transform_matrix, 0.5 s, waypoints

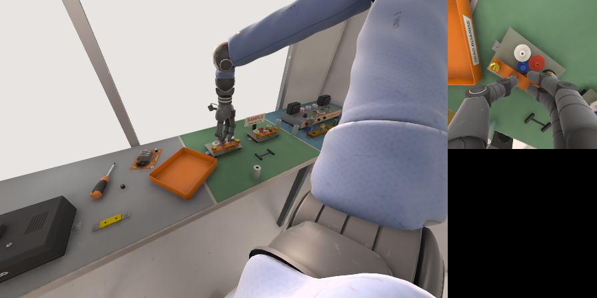R 596 -473 80, 0 1 -100, 32 -95 -1, 17, tips 0 -20 177, 15 18 178, -15 19 178. Base. Head -40 37. Camera 119 -63 486, 61 -51 -60, -65 -76 0
matrix: 0.947 0.321 -0.005 0.596 0.321 -0.947 0.005 -0.473 -0.003 -0.006 -1.000 0.080; gripper: 0.017; thumb: 0.000 -0.020 0.177; index: 0.015 0.018 0.178; middle: -0.015 0.019 0.178
base: 0.000 0.000 0.000
head: -0.704 0.644

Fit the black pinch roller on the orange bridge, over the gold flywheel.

matrix: 0.947 0.320 0.000 0.595 0.320 -0.947 -0.009 -0.473 -0.003 0.009 -1.000 0.108; gripper: 0.016; middle: -0.015 0.020 0.178
head: -0.703 0.644
